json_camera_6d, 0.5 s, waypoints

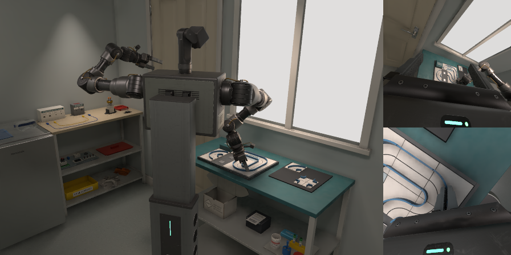R 330 247 1881, 42 87 28, 0 30 -95, 5. L -220 -393 1988, 85 21 49, 52 -15 -84, 110. Base. Camera 1690, 0 -95 -32
{"right": {"position": [0.330, 0.247, 1.881], "rotation": [0.910, -0.397, -0.122, 0.004, 0.302, -0.953], "gripper": 0.005}, "left": {"position": [-0.220, -0.393, 1.988], "rotation": [0.108, -0.966, 0.237, 0.523, -0.147, -0.839], "gripper": 0.110}, "base": [0.000, 0.000, 0.000]}

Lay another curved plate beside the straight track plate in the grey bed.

{"right": {"position": [0.335, 0.234, 1.876], "rotation": [0.910, -0.393, -0.134, -0.009, 0.303, -0.953], "gripper": 0.015}, "left": {"position": [-0.220, -0.393, 1.989], "rotation": [0.108, -0.966, 0.237, 0.524, -0.147, -0.839], "gripper": 0.110}, "base": [0.000, 0.000, 0.000]}
